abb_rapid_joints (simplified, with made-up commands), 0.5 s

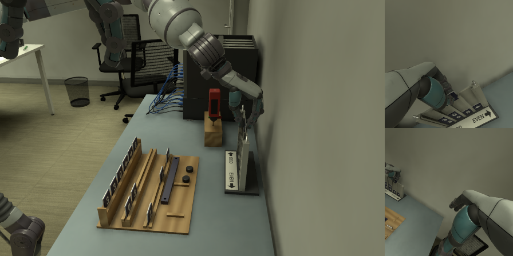R joints 16 124 23 119 102 -58 45, 605 -339 1339, 0 0 -100, 100 0 0, 119, tips 21 -14 152, 30 130 154, 6 130 155. L joints 126 33 -123 86 63 -44 72, 903 149 995, 6 -1 -100, -100 0 -6, 1, tips 21 -47 153, 30 -68 155, 5 -69 154. Torso joints 488. Base. Camera 808 -720 1433, -7 88 -47, 100 8 0
T_ROB_R: MoveAbsJ [16.3,124.2,23.0,119.0,101.9,-57.6,44.7], v10, fine, tool0;
T_ROB_R: g_MoveTo 119.0;
T_ROB_R: Set_thumb [21.3,-13.6,151.9];
T_ROB_R: Set_index [29.9,129.6,153.6];
T_ROB_R: Set_middle [5.8,130.3,154.5];
T_ROB_L: MoveAbsJ [126.4,32.6,-123.3,85.7,63.4,-43.9,71.7], v10, fine, tool0;
T_ROB_L: g_MoveTo 0.7;
T_ROB_L: Set_thumb [21.3,-47.1,153.2];
T_ROB_L: Set_index [30.0,-67.7,155.0];
T_ROB_L: Set_middle [5.2,-68.6,154.3];
Set_torso [487.9];
Set_base [0.0,0.0,0.0];

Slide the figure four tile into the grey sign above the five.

T_ROB_R: MoveAbsJ [16.1,124.3,23.0,119.0,101.9,-57.5,44.7], v10, fine, tool0;
T_ROB_R: Set_thumb [21.2,-13.5,151.9];
T_ROB_L: MoveAbsJ [126.5,32.3,-124.1,85.6,63.5,-43.3,72.0], v10, fine, tool0;
T_ROB_L: g_MoveTo 6.7;
T_ROB_L: Set_thumb [21.1,-42.6,153.6];
T_ROB_L: Set_index [30.0,-72.0,155.2];
T_ROB_L: Set_middle [5.2,-73.1,154.4];
Set_torso [488.7];
Set_base [0.1,0.0,0.0];
